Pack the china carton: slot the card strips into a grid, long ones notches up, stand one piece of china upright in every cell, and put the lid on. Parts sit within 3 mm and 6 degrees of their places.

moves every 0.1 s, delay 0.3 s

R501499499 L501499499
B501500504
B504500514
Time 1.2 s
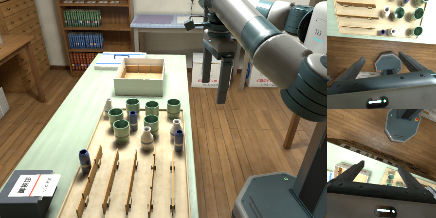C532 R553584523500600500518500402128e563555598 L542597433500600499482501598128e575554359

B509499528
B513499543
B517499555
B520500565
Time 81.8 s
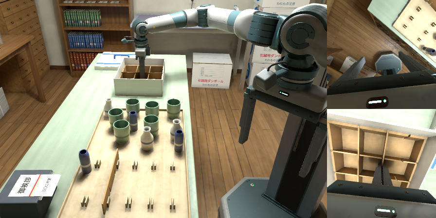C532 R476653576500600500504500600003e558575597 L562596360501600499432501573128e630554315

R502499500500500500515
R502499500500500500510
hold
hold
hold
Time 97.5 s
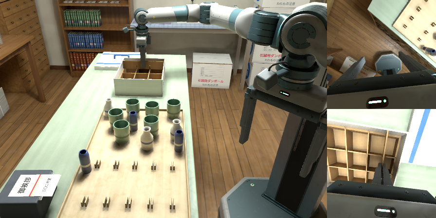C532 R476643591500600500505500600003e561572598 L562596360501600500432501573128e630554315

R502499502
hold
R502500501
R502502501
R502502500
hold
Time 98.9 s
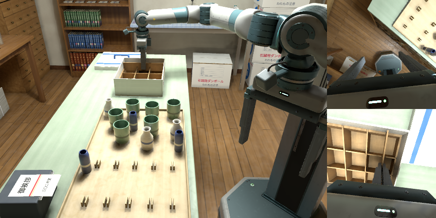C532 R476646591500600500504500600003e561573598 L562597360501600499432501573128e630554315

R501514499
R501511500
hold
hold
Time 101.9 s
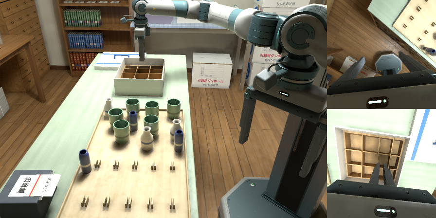C532 R475629578500600500507500600013e559570598 L562597360501600499432501573128e630554315

R495499429499506500540
R495499428499505500520e463498480
R495499428499505500500
R495498428499506500500
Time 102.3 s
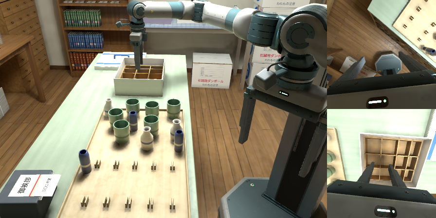C532 R473628555500600501514499599055e551569594 L562596360501600499432501573128e630554315

R495498429499506500500
R495499429499506500500
R495499429499505500500
R495499428499505500500
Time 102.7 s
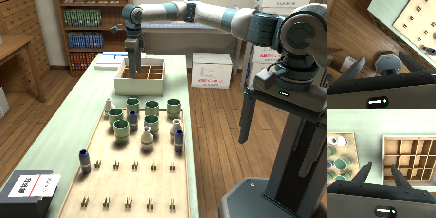C532 R471628532500600501520499598074e539568587 L562596360501600499432501573128e630554315

R495498428500506500500
R495498428500506500500
R495499429500506500500
R495499429499505500500
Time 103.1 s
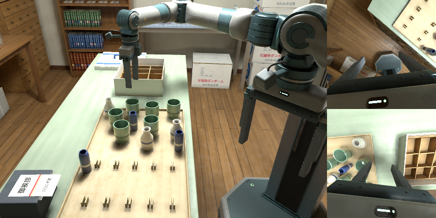C532 R470628509500600500526500597074e525565577 L562596360501600499432501573128e630554315

R495499429499505500500e463494447
R495498428499505501500e464491443
R495498428500506501500e466493441
R495498429500506501500e469495439
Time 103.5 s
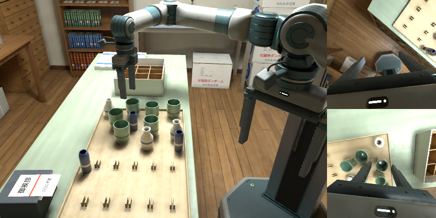C532 R468628486501600501532499595074e511564561 L562597360501600499432501573128e630554315

R496501431500506500500e473498440
R496506441e479498447
R498510454499503500500e485500458
R499508472499502501500e491501473
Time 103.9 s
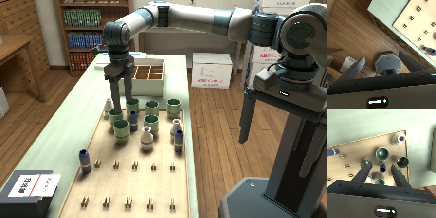C532 R466628462500600501538499592074e500561543 L562596360501600499432501573128e630554315

Re496504488
hold
hold
R501499500
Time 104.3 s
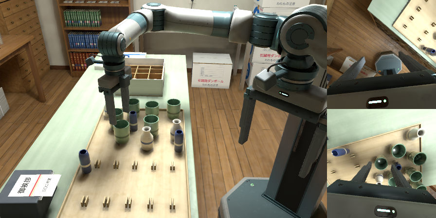C532 R465631448501600501542499591074e495561528 L562597360501600499432501573128e630554315

hold
hold
hold
hold
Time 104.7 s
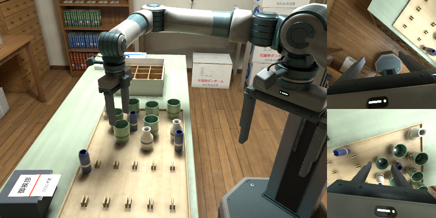C532 R465631447500600500542500591074e495562528 L562596360501600499432501573128e630554315

hold
R502505501
R503512501
R503521501
R503526501
R502526501
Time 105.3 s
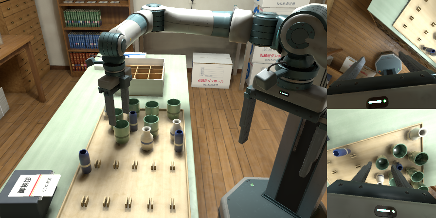C532 R465632447500600500542500591074e495562528 L562596360501600499432501573128e630554315

R502522500
R501513500
hold
hold
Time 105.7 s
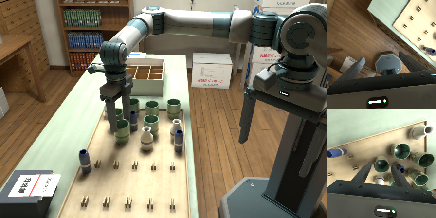C532 R465640448500600500542500591074e495565528 L562596360501600499432501573128e630554315

hold
R502499500500500500474
hold
hold
R501498500
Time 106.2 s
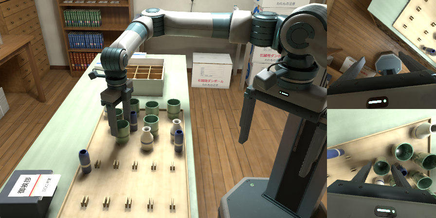C532 R465643448500600500542500591074e495566528 L562596360501600499432501573128e630554315

hold
hold
hold
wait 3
R501490500
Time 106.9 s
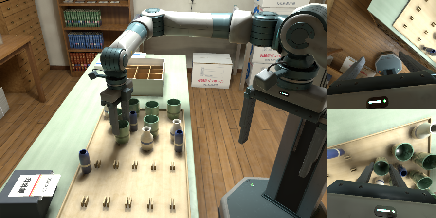C532 R465643448500600500542500591056e495566528 L562596360501600499432501573128e630554315

R501481500
R501468500
R502462500e500484498
R502464500
R502471500
R502481500
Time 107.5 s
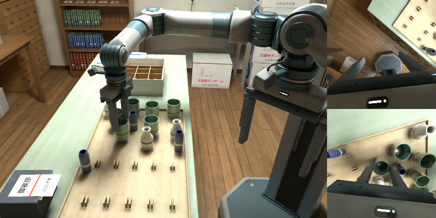C532 R465639448500600500542500591056e495565528 L562597360501600499432501573128e630554315

hold
hold
hold
hold
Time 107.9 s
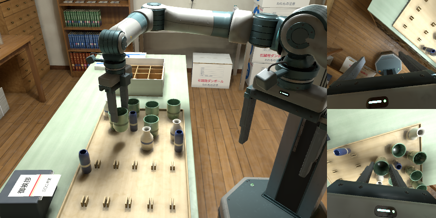C532 R465629448500600500542500591056e495561528 L562596360501600499432501573128e630554315

R501483500
R502469503
R506459516500501500500
R511462533500503500500
R515473550500505500500
